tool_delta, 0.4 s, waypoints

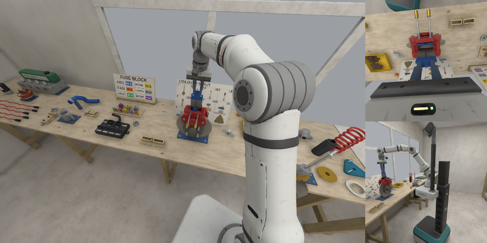R 76 383 557, 0 100 0, -97 0 23, 21. Base. Head 31 48. Camera 765, 0 74 67, 100 0 0

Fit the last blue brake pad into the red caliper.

R496499533500500500479 B500500500
